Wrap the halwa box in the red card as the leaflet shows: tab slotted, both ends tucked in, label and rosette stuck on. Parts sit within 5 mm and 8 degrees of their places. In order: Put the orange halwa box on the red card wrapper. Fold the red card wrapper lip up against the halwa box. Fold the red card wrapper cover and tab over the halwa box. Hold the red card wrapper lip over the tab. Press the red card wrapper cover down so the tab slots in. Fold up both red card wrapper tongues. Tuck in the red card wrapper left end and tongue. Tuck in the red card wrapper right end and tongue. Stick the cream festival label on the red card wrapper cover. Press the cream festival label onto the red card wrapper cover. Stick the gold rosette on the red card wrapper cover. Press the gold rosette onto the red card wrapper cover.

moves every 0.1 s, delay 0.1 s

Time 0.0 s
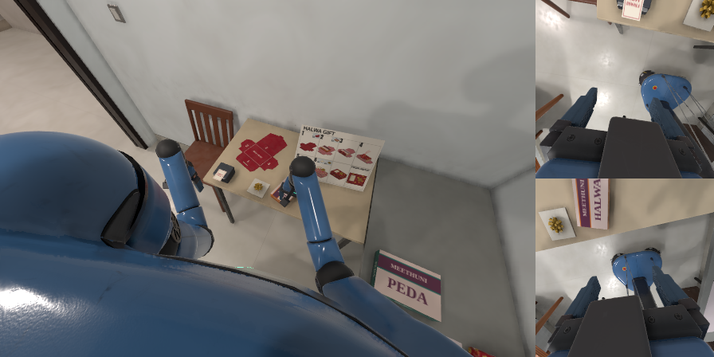C557 R524677337500600500591500458094e542642262 L413682360500600500591500458094e443649290

hold
R500502500 L500502500
R500508500e500508500 L500508500e500508500
R500516500e500517500 L500516500e500517500
R500522500e500522499 L500522500e500522500
R500526500e500522499 L500526500e501522499
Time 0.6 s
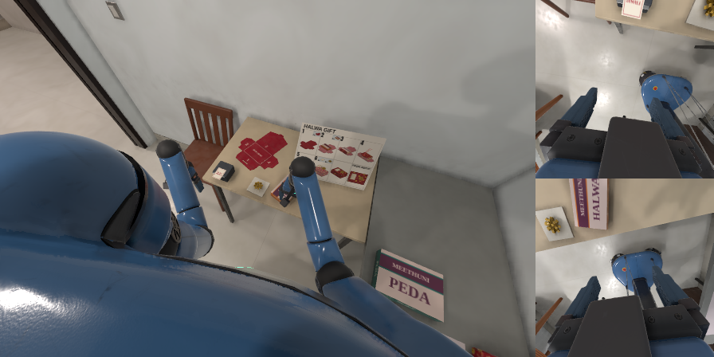C557 R524678337500600500591500458094e542641262 L413683360500600500591500458094e443648290

R500524500e500521499 L500524500e500521499
R500521499e500520500 L500520499e500520500
R500519499e500520500 L500519500e500520500
R500519499e500520500 L500519499e500520500
R500518500e500520500 L500518500e500520500
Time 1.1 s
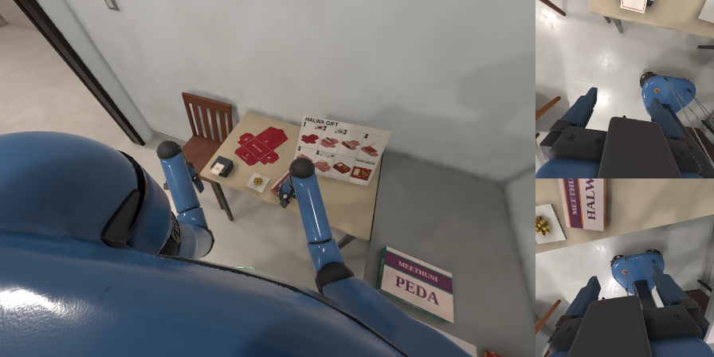C557 R524679337500600500591500458094e542641262 L413684360500600500591500458094e444648289

R500518500e500520501 L500517500e500520501
R500513500e500519502 L500514500e499520502
R500506500
hold
hold
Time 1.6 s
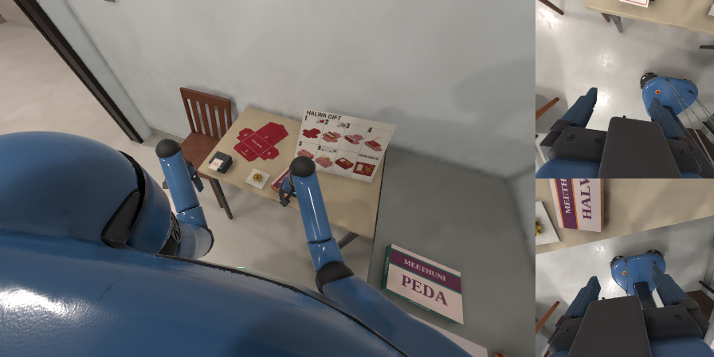C557 R524677336500600500591500458094e542642262 L413682359500600500591500458094e443649290

hold
hold
hold
B503500504
B508500512
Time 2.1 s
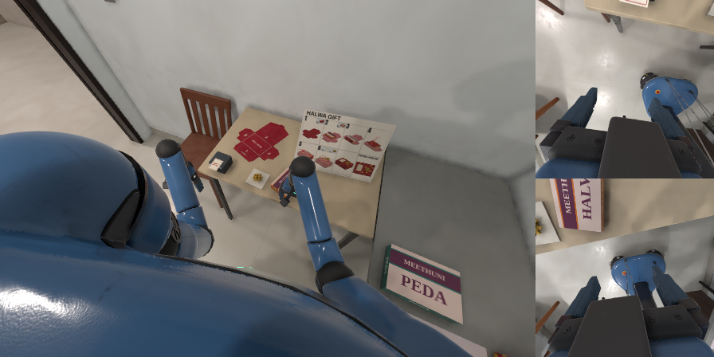C557 R524677337500600500591500458094e542642262 L413682360500600500591500458094e443649290

B514501521
B520502529
B525502536
B529503543
B532503548
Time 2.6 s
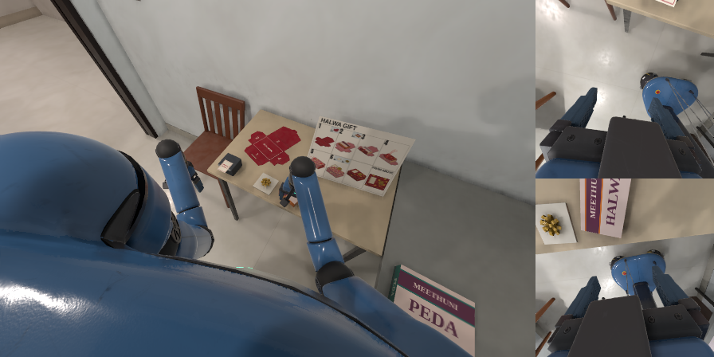C557 R524677337500600500591500458094e541642260 L413682360500600500591500458094e444649289

B535503551
B535503553
B535504553
B534504551
B532503548
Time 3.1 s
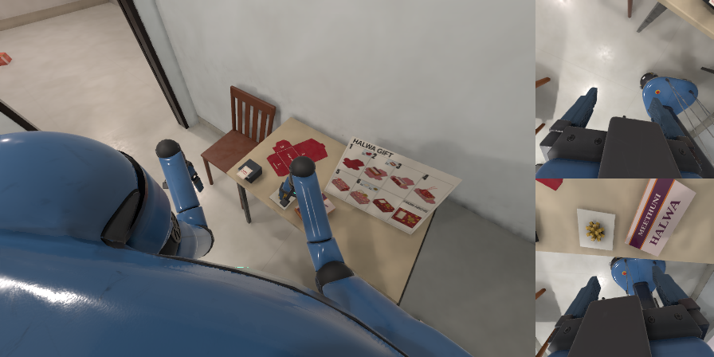C557 R524677337500600500591500458094e541642259 L413682360500600500591500458094e444649289

B529502543
B525502536
B520502529
B514501521
B508500512
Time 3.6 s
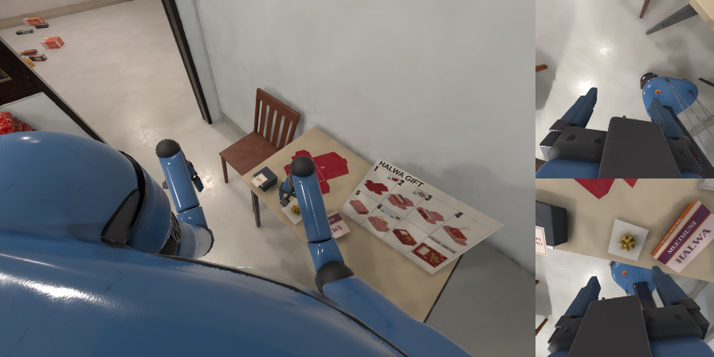C557 R524677336500600500591500458094e541642260 L413682359500600500591500458094e443649289

hold
hold
hold
hold
hold
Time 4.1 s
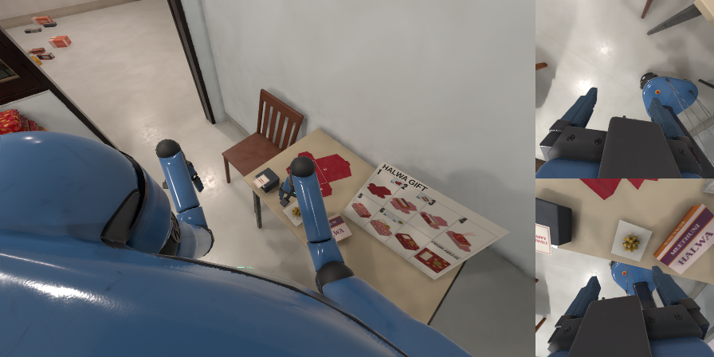C557 R524677337500600500591500458094e542642263 L413682360500600500591500458094e443649290

R505502500500495500462 L508501497500501500462
R510503499500490499500 L517502492501503500500
R514504497501486499500 L525502488501505501500
R517505496501483499500 L530502485501506501500
R519506497501482499500 L533502483500506501500
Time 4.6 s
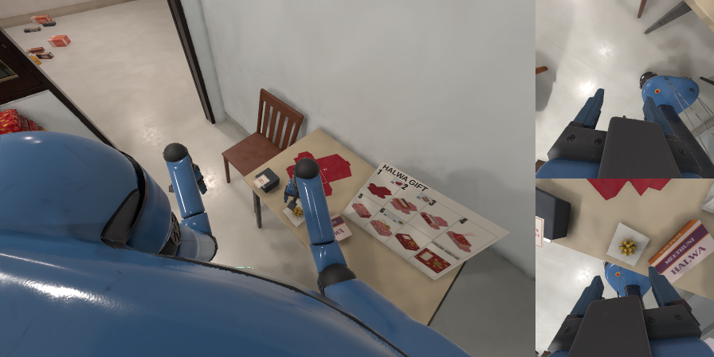C557 R529679336501600501596499474074e543643261 L422683356499600501588501453064e447650285

R519506498501482499500 L534503483500506501500
R519506498501482499500 L534504483501506500500
R518506498501482499500 L535504483501506500500
R518506497501482499500 L535503483501506500500
R519506497501482499500 L535503483501507500500
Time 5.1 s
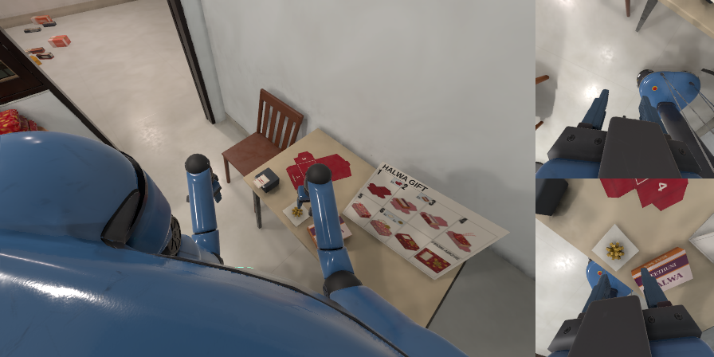C557 R539682334502600503600498508056e547645257 L441685346497600503582504443056e453652271

R519505497501482499500 L535504483500507500500
R518506497501481499500 L535504483500506500500
R518506498501481499500 L535503483501506500500
R518506498501482498500 L535503483501507500500
R518506497501482498500 L535503483501507500500
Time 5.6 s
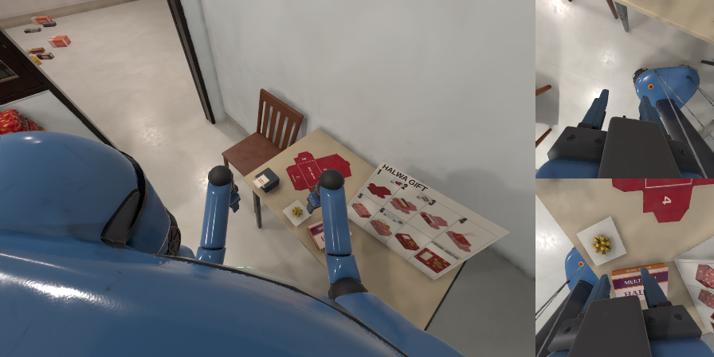C557 R549686333502600506590496543056e550647253 L460687337496600505574506433056e453652259

R518506497501482499500 L535504483501506500500
R518506498501482499500 L535504483500506500500
R519506498501482499500 L535503483500506500500
R518506497501481499500 L535503484501506500500
R518506497501481499500 L535504484501507500500
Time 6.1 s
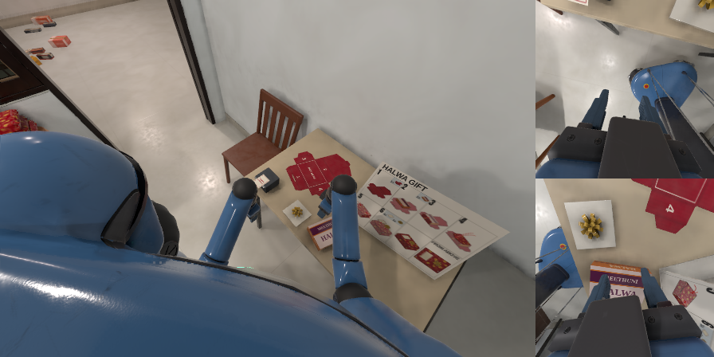C557 R560689332501600508570493571056e553648250 L479689327495600507566508425056e448651254

R518506498501482499500 L535504483500507500500
R518506498501482499500 L536503483500506500500
R518506497502482499500 L536503483500506501500
R518505497502482499500 L536504483501506501500
R518505498501482498500 L536503484501506500500
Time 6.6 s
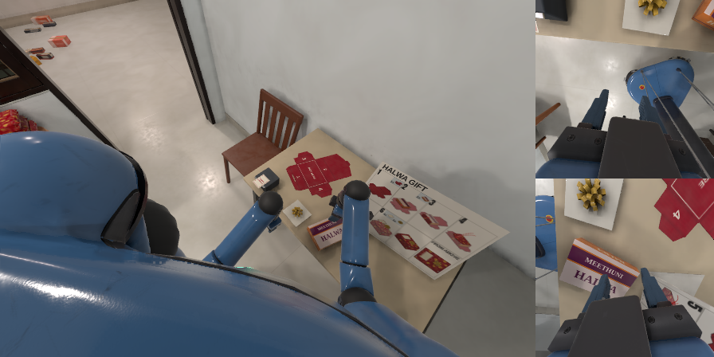C557 R569693330500599511541490591056e556649247 L499690318494599509556511418056e446652258

R518506497501481498500 L536503484500507500500
R518506497501481499500 L536503484500507500500
R518506497501482499500 L535503483500506500500
R518506498501482499500 L536504483500506500500
R518506497501482499500 L536504485500506500500
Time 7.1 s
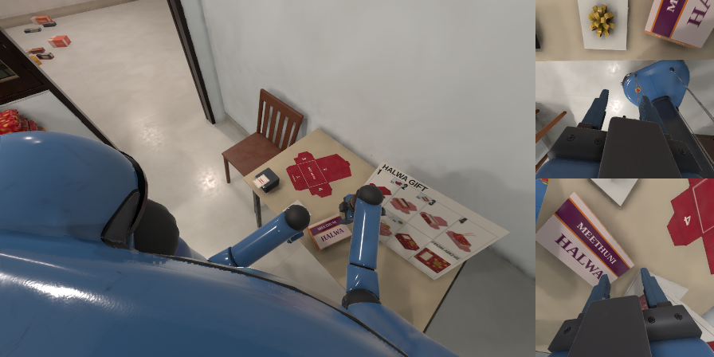C557 R580696329498599512506488599056e558649246 L518692308494599511545513412056e451652265

R518506497501482499500 L536506488501506500500
R518506497501482498500 L535509492501505500500
R517505498501483498500 L529512498
R515504498501484499500 L522512504499501500500
R511503499501488499500 L516510506
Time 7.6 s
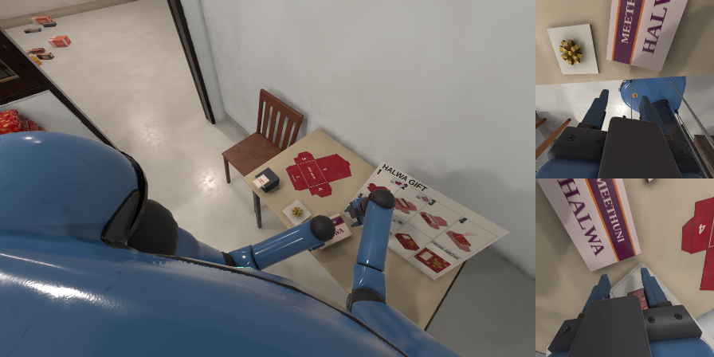C557 R589699327496599513473487595056e561648246 L535698304494599513538514408056e463652270

R507502499500492499500 L510507505
R503501499500496500500 L505504502
L501501500
hold
hold
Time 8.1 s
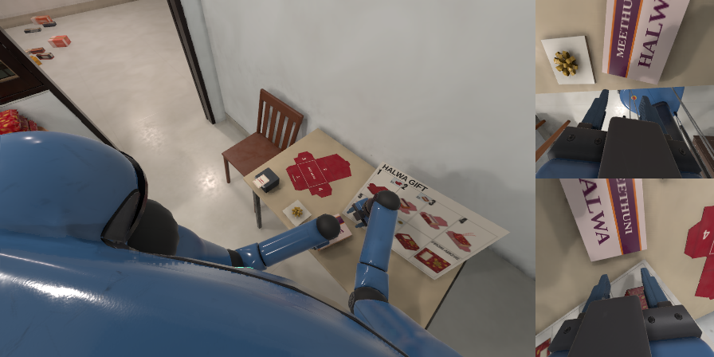C557 R592700327495599513463486592056e563648247 L540700306494599512537514408056e468651272

R497507498500501500500 L502508502
R494516497 L505516504501501500500
R494522498 L505521503
R496524499 L503523502
R497521499 L502520501500500499500
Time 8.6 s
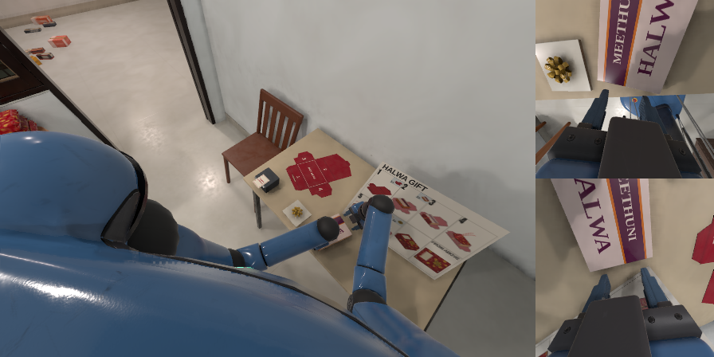C557 R590708326495599513463486592056e562648245 L541708307494599513536515408056e469651272

R498515499 L501515500
R499507499 L501508500
hold
R498500499 L503499501
R495500498 L505499502
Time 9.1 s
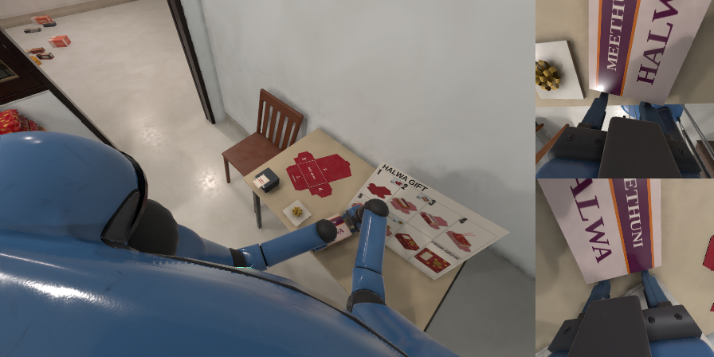C557 R589713326495599513463486592056e561649245 L542713307495599513537514408056e470651272

R493500497 L506500503
R494500498 L506500502
R496500499
R496499499500501500500 L504498501
R497495499 L504494501
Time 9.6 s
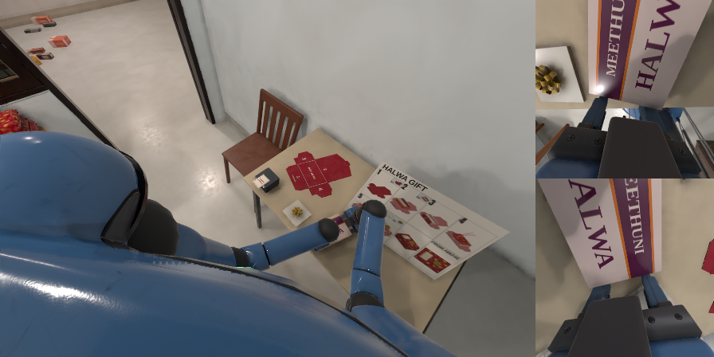C557 R587713325495599513463486592056e560649243 L544713308494599513536514408056e472650273

R497490499 L504489501
R497484499 L504482501
R496479498 L503477501
R496475498 L503472501
R497473499 L504470501
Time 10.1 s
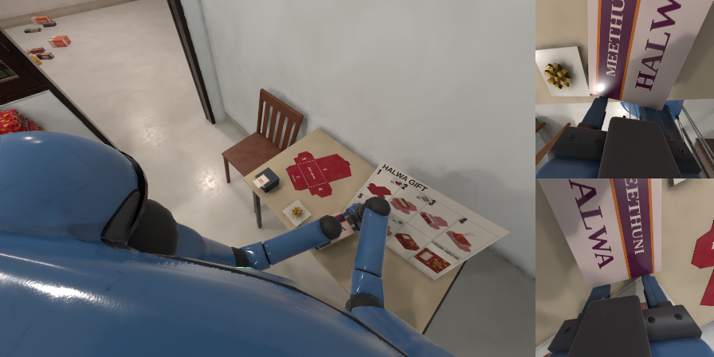C557 R587705325496599514463486592056e560649243 L543706308494599513536514408056e471650273

R497475499 L504472501
R497478499 L504476501
R497483499 L504482501
R497488499 L504486501
R496494499 L503491501
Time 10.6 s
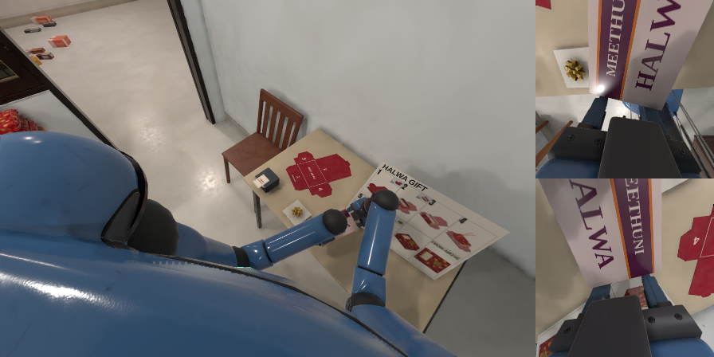C557 R587694325496599514463486592056e560649244 L544694308494599513536514408056e473650273

R496498499
hold
hold
R496499496499504501500 L501498502500502499500
R495499494499507501500 L499498503500505499500
R494499492500509501500 L497497504500507499500
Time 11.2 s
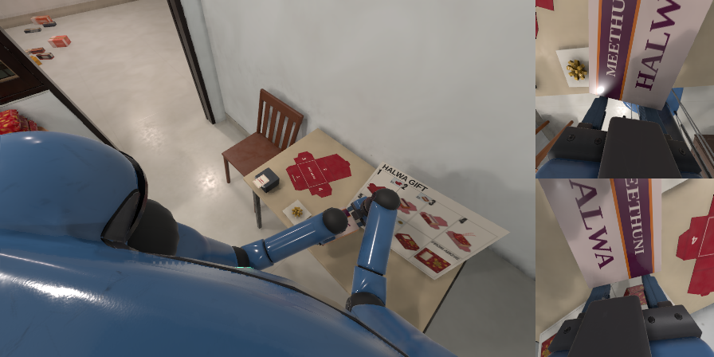C557 R587693324496599513464486592056e560649244 L543693308495599513535514407056e472650273

R493499490500511500500 L495497505501509499500
R492499488500512500500 L494497507501511499500
R491499487500513501500 L494497508501512499500
R490499486499514501500 L494497507501512499500
R490499487499515501500 L495497507500513500500
